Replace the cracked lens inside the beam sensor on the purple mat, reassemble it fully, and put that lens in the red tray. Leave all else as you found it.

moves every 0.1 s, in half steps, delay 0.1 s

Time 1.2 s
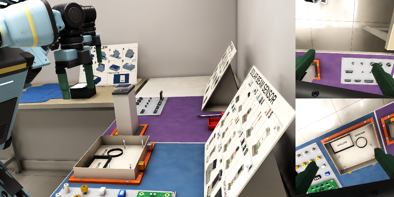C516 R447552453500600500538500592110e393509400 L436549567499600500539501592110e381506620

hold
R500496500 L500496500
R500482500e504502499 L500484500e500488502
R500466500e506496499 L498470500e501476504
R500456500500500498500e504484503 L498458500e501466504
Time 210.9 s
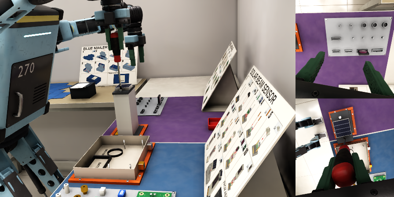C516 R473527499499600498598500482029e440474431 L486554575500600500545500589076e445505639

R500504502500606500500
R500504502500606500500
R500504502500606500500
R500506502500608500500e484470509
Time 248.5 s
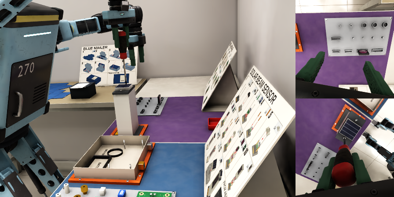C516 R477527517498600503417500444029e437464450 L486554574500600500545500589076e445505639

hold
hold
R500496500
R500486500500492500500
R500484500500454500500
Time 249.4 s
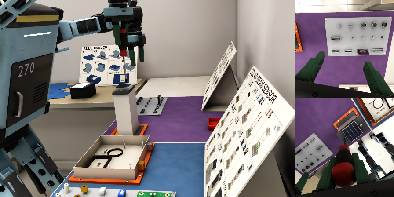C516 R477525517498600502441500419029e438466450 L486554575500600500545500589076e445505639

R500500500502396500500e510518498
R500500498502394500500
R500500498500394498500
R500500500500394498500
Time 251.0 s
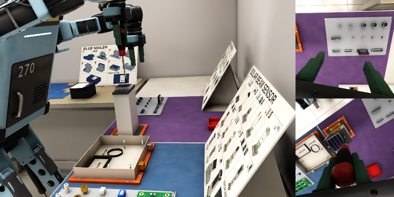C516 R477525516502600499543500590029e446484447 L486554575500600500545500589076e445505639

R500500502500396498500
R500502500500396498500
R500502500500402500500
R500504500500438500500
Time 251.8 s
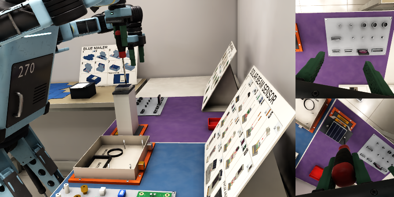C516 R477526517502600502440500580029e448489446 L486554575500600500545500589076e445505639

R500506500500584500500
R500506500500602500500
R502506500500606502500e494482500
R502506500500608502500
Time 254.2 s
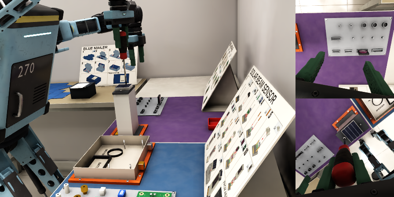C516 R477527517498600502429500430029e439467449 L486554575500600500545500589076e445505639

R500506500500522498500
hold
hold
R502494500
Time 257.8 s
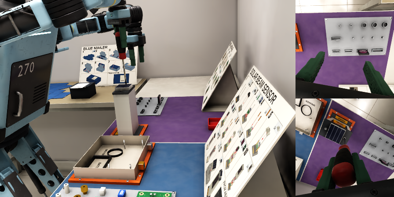C516 R477527517502600501460500592029e448490446 L486554575500600500545500589076e445505639

R500506500500608502500
R502506500500608502500
R500506500500606502500
R500506500500606500500
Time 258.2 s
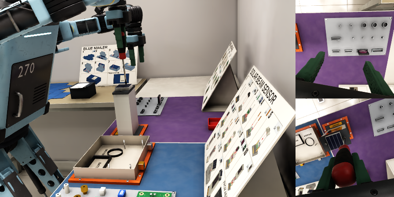C516 R477527516502600499539500592029e447487447 L486554575500600500545500589076e445505639

R500506500500606500500e494482500
R500506500500608502500
R500506500500608502500
R500504502498606500500
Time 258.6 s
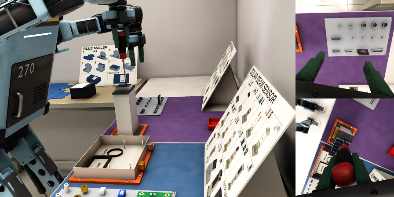C516 R477527516500600498594500535029e446483448 L486554575500600500545500589076e445505639

R500504502498606500500
R500504500500606500500
R500504500500606500500
R500504500500608500500
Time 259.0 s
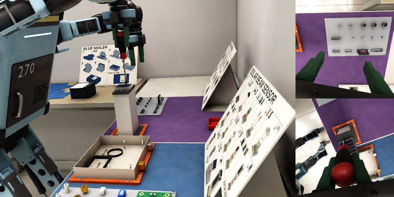C516 R477527516498600498590501457029e445480448 L486554575500600500545500589076e445505639

R500504502500608500500e490476502
R500504502498606500500
R500506502498606500500
R500504502500606500500
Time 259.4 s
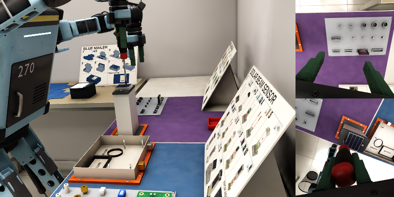C516 R477527517497600500531501405029e443476448 L486554575500600500545500589076e445505639

R500504500500606500500
R500504502500606500500
R502506502500606500500
R502506502498606500500
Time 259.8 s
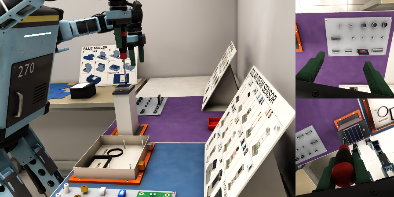C516 R477527517497600502452501412029e441471448 L486554574500600500545500589076e445505639

R502506502498598500500
R502506500500562500500
hold
hold
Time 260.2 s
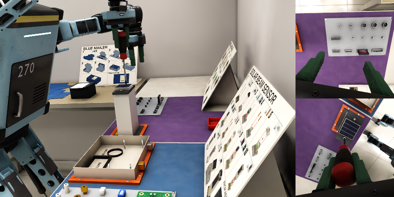C516 R477527517498600503413500451029e439467449 L486554575500600500545500589076e445505639

hold
R500494500
R500486500500492498500
R500484500500456498500
R500492500500416500500e508514500
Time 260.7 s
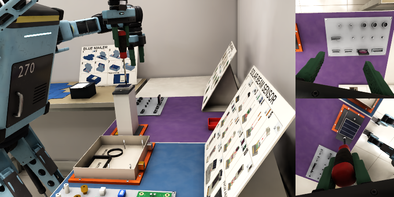C516 R477526517499600503413501450029e438466449 L486554575500600500545500589076e445505639

R500498500500396500500
R500498500500394498500
R500498500500396500500
R500498500500396500500
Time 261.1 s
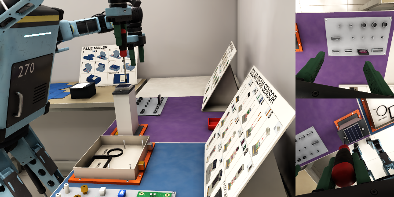C516 R477525517498600501468501405029e441471448 L486554575500600500545500589076e445505639

R500500500500394500500
R500500500500394498500
R500500500502394498500
R500502498500396500500
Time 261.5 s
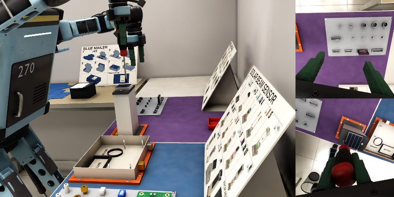C516 R477525517497600499537500407029e443476449 L486554575500600500545500589076e445505639

R500502498500396500500e506512500
R500500500500394500500
R500498500500394498500
R500500500500394500500
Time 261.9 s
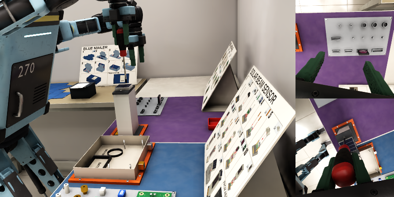C516 R477525516499600498596500471029e445479449 L486554575500600500545500589076e445505639

R500500500500394500500
R500500502500394500500
R500500500500396500500
R500500500500396500500
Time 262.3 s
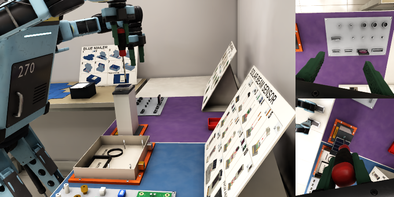C516 R477525516501600497586500550029e446483448 L486554575500600500545500589076e445505639

R502500500500396500500e502510494
R500500500500394500500
R500502500500394498500
R500502500502394498500
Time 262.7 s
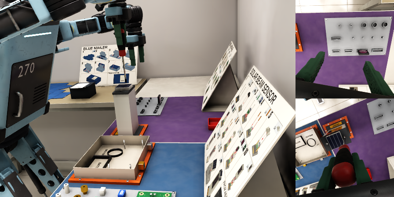C516 R477525516502600499524500597029e447486447 L486554575500600500545500589076e445505639

R500502502500394500500
R500502500500402500500
R500504500500440500500
R500506500
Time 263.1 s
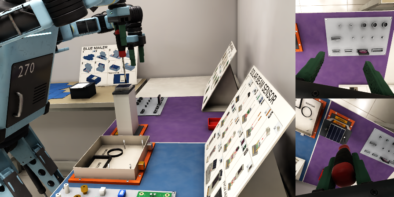C516 R477525517502600502448500586029e448490447 L486554575500600500545500589076e445505639

R500510500500496500500
R500512500500506500500
R500510500500546500500
R500506500500586500500
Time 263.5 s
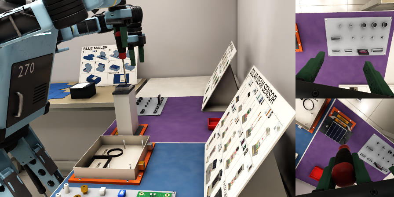C516 R477527517502600502441500580029e448491446 L486554575500600500545500589076e445505639

R500506500500602502500
R502506500500606502500e496484502
R500506500500606502500
R500506500500606500500
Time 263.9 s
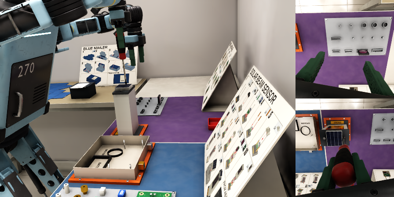C516 R477528516503600500499500600029e448488447 L486554575500600500545500589076e445505639

R500506500500608500500
R500506500500608502500
R500506500500606502500
R500504500500606500500
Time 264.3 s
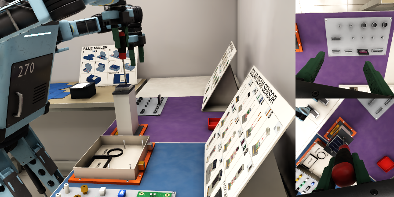C516 R477528516501600498579500562029e447486447 L486554575500600500545500589076e445505639

R500504502498608500500
R500504502498608502500e494482506
R500504500500606500500
R500504500500606500500
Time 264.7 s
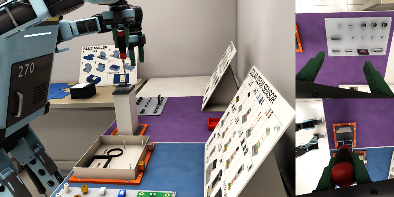C516 R477527516499600497600501496029e446482448 L486554575500600500545500589076e445505639

R500504502500608500500
R500504502498608500500
R500504502498606500500
R500504502500608500500
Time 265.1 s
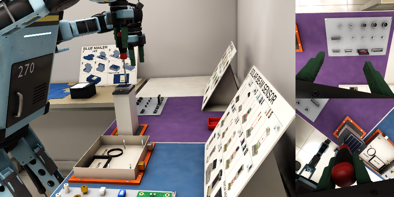C516 R477527516497600499558501419029e445479448 L486554575500600500545500589076e445505639

R500504500500608500500
R500504502500606500500e488474499
R502506502500606500500
R502506502498606500500
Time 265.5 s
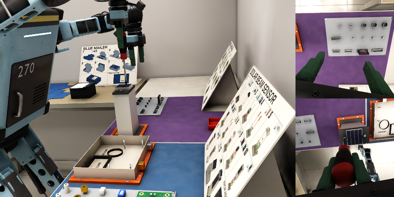C516 R477527517497600501481501402029e443474448 L486554574500600500545500589076e445505639

R502506502498608500500
R502506500500600500500
R502504500500562500500
R502504500500522500500
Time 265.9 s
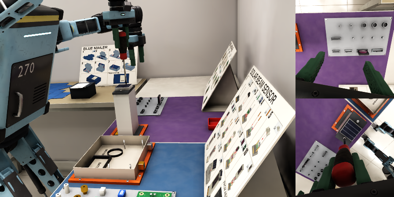C516 R477527517498600503417500444029e440469448 L486554575500600500545500589076e445505639

hold
hold
R500494500
R500486500500494498500
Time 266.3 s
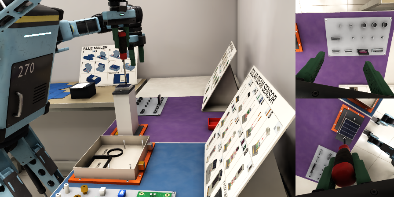C516 R477527517498600503412500452029e440469448 L486554575500600500545500589076e445505639

R500484500500456498500
R500492500500416500500
R500498500500398500500
R500498500500394500500
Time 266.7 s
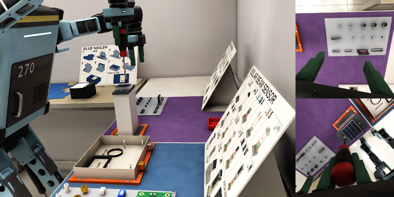C516 R477525517498600502441500420029e441470448 L486554575500600500545500589076e445505639

R500498500500394498500
R500500500500394498500e506516498
R498500498500394500500
R500500498500396500500
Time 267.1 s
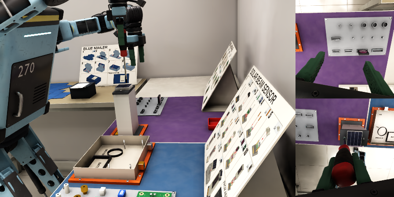C516 R477525517498600500517500402029e443475448 L486554575500600500545500589076e445505639

R502502500500394500500
R500500500502394500500
R498500500502394500500
R500500500500394498500
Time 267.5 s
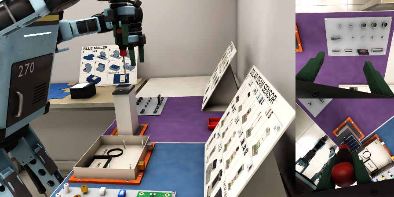C516 R477525516498600498583501444029e445479448 L486554575500600500545500589076e445505639

R502500500500394498500
R500500500500396500500e502508496
R500500500500396500500
R500500500500394498500
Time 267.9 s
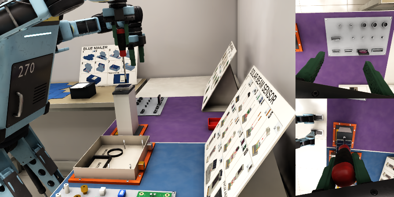C516 R477525516500600498598500521029e446482448 L486554575500600500545500589076e445505639

R500498500500394498500
R500500500500394500500
R500500500500394500500
R502502500500394500500
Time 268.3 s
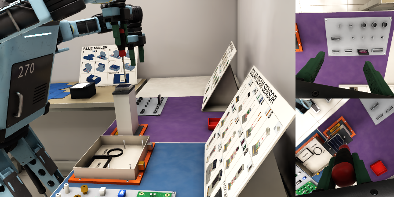C516 R477525516502600499552500586029e447486448 L486554575500600500545500589076e445505639

R500502502500396500500e500502496
R500502502500394498500e496488494
R500500500500394498500
R500502500500402500500
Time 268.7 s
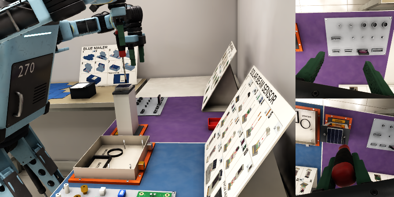C516 R477525517503600501474500597029e447486447 L486554575500600500545500589076e445505639

R500506500500438500500
R500506500
R500508500
R500512500500508500500
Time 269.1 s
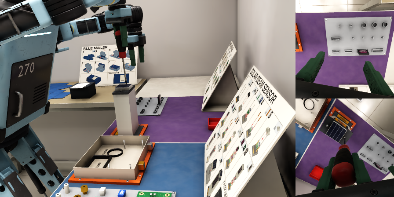C516 R477527517502600502440500580029e448488446 L486554575500600500545500589076e445505639

R500510500500544500500
R500506498500584500500
R500506500500602502500e496484502
R502506500500606502500
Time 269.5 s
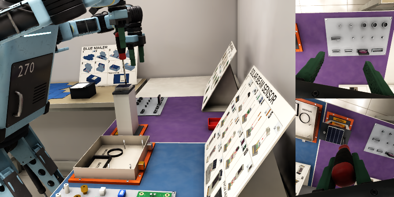C516 R477528517503600501479500598029e448488446 L486554575500600500545500589076e445505639

R500506500500608502500
R500506500500608502500
R500506500500606500500
R500506500500606500500
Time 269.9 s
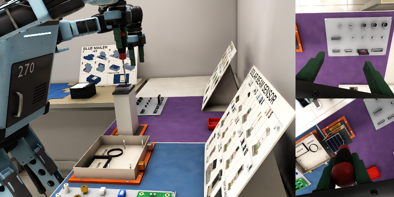C516 R477528516502600499548500588029e447485447 L486554575500600500545500589076e445505639

R500506500500608502500e494482504
R500506502500606502500
R498506502498606500500
R498506502500606500500
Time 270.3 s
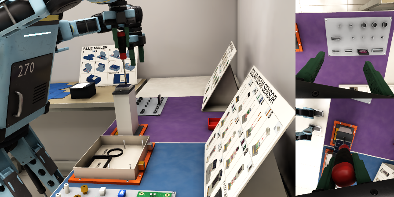C516 R477528516500600498599501516029e445481448 L486554575500600500545500589076e445505639

R500506500500606500500
R500506502500608502500
R500506502500608500500
R500506502500606500500
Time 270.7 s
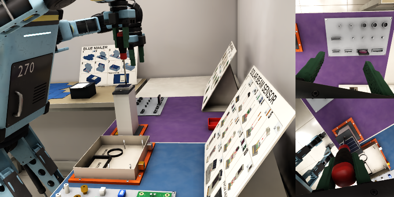C516 R477528516498600498580501440029e444478448 L486554575500600500545500589076e445505639

R500506502500604500500
R500506502500604500500
R502506502500604500500
R502506502500606500500
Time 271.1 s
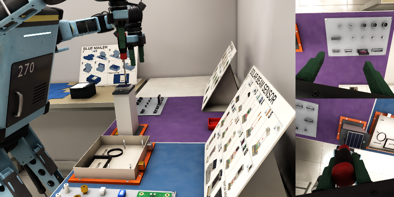C516 R477528516497600500513501401029e443474448 L486554575500600500545500589076e445505639

R502506502498606500500
R502506502498606500500
R502506502498608500500
R502506500500602500500
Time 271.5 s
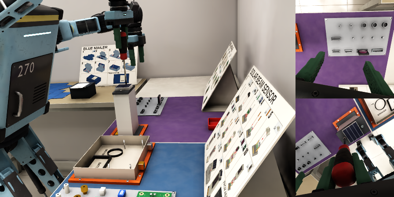C516 R477528517497600502446500416029e440470449 L486554575500600500545500589076e445505639

R500506500500566500500
hold
R500506502498506500500
hold
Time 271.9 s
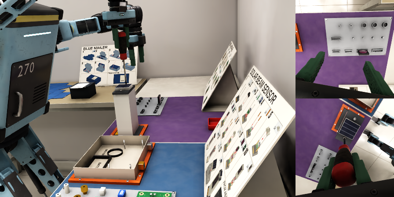C516 R477528517498600503413500452029e438466449 L486554575500600500545500589076e445505639

hold
R500496498
R500486498500492500500
R500484500500454498500
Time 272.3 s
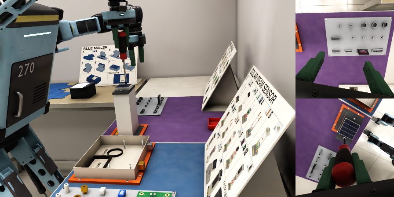C516 R477527517498600503412500452029e438466450 L486554575500600500545500589076e445505639

R500492502500414498500
R500498500500398500500e512522497
R500498500500396500500
R500498500502394500500
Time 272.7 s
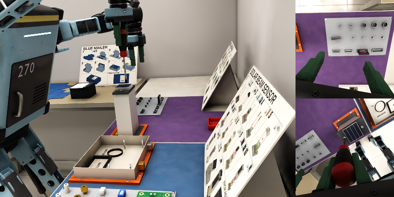C516 R477525517498600502449500414029e440469449 L486554575500600500545500589076e445505639

R500498500502394500500
R500500498500394498500
R500502498500396498500
R500502500500396500500
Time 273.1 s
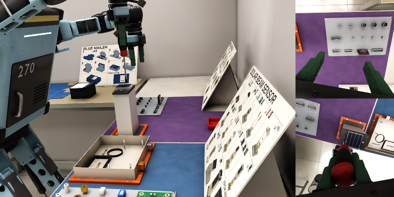C516 R477525517497600500527501404029e443474449 L486554575500600500545500589076e445505639

R500500500500394500500e506514502
R500500500500394500500
R500500500500394500500
R500500500500394500500
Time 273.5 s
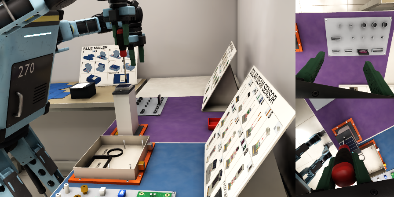C516 R477525516498600497593501462029e444478449 L486554575500600500545500589076e445505639

R500500500502394498500
R500500500502394500500
R500500500500394500500e504512498
R500500500500396500500
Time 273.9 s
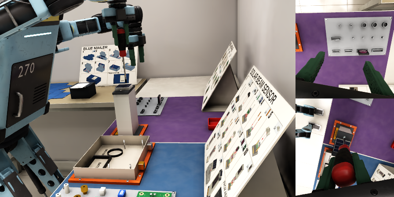C516 R477525516501600498595500532029e446482448 L486554575500600500545500589076e445505639

R500500500500396498500
R500502500500394498500
R502500500500394500500
R500500500500394500500
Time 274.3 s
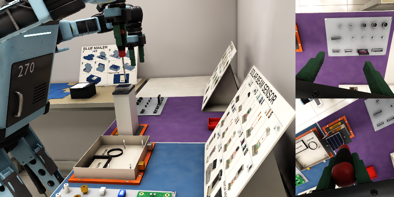C516 R477525516503600499543500590029e447485447 L486554575500600500545500589076e445505639

R500502502500394498500
R500502502500394498500
R500502500500402500500
R500502500500440500500
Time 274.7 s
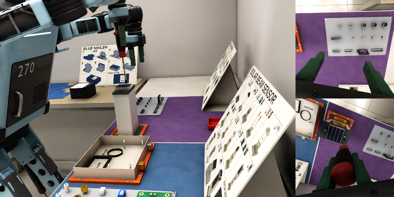C516 R477526517503600501456500590029e448489447 L486554575500600500545500589076e445505639

R500506500500480500500e500498498
R500510500500496500500
R500512500500506500500
R500508500500544500500
